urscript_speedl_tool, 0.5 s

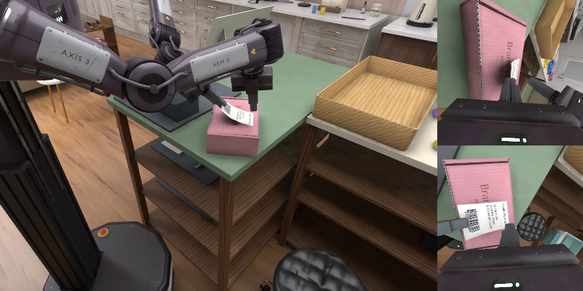R 111 407 721, 15 98 16, 98 -13 -13, 0. L 16 418 757, 76 64 -9, 64 -77 -7, 0. Base. Camera 544, 1 61 79, 100 -1 0

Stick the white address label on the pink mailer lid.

speedl(in_tool([0.028, -0.031, 0.090, 0.22, -0.06, 0.01]), a=5) # right
rq_move(255) # right
speedl(in_tool([0.000, -0.049, 0.020, 0.00, 0.00, 0.00]), a=5) # left
rq_move(254) # left
set_base([0.000, 0.000, 0.000])
